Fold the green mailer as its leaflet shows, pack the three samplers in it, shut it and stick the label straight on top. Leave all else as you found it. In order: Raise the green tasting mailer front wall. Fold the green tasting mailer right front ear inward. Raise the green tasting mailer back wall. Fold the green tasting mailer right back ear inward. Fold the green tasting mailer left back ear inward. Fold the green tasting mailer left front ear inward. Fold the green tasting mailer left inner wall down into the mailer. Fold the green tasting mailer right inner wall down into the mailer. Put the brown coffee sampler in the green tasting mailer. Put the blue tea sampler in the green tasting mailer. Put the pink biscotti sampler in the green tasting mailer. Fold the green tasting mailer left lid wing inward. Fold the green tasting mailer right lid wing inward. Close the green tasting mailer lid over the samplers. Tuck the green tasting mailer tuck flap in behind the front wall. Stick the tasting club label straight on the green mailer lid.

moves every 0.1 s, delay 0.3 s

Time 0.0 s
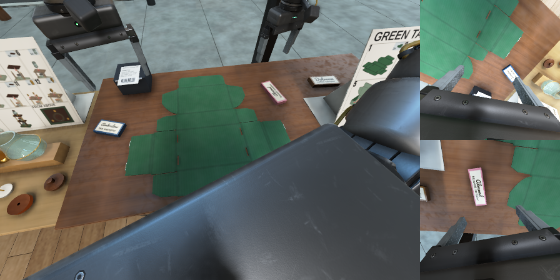C560 R559572375500600500410500455110e600490329 L452555321500600500411500455110e433467255 E473560

hold
R500498500 L500499500
R500495500e500495500 L500495500e500495500
R500490500e500490500 L500490500e500490500
R500486499e500485501 L500485500e500485500
R500482499e500482500 L500482499e500481500
R500477500e500478500 L500477499e500478499
R500472500e499475499 L500472500e500476498
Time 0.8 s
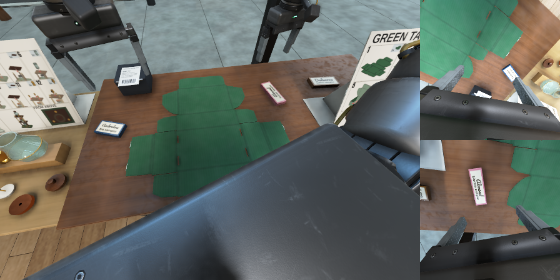C560 R559572376500600500410500455110e600490329 L452555321500600500411500455110e434467255 E473560

R500472500e499475498 L500472500e501476498
R499475500e499476499 L500475500e501477499
R500478500e500478500 L500479499e500478500
R500478500e500478500 L500478500e499478500
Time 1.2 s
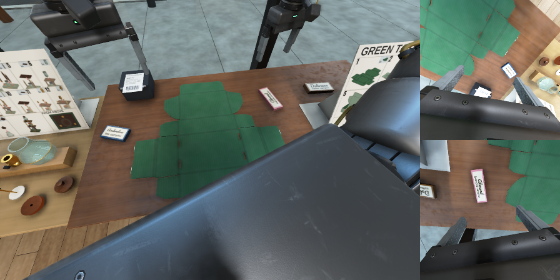C560 R559571375500600500410500455110e599490329 L452554321500600500411500455110e434467255 E473560

R500477500e500478500 L499477500e500478500
R500478499e500478500 L500478500e500479500
R500479499e500479500 L500480500e500479501
R500478500e500478500 L500479500e500478500
